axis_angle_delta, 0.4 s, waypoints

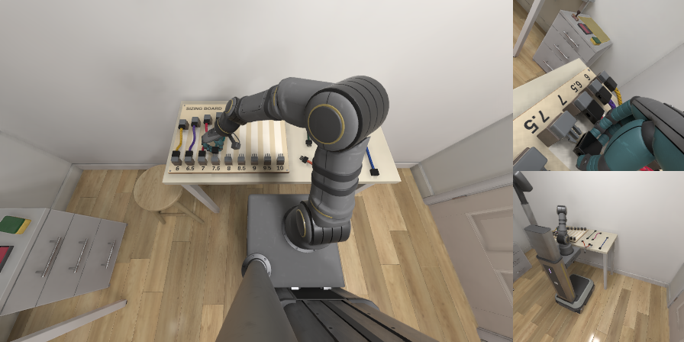R 345 318 851, 0 2 -100, 1 100 2, 21, tips 13 22 104, 17 55 105, 3 55 105. Base. Head 0 66. Camera -1 159 1415, 41 0 -91, 0 -100 0

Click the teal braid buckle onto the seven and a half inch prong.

position: -1.4 -0.1 -0.1; rotation: -0.33 0.29 0.90 1.7; gripper: 0.5; thumb: 0.2 2.6 -1.0; index: -0.1 -1.8 -0.7; middle: 0.1 -0.9 -0.4
base: 0.0 0.0 0.0
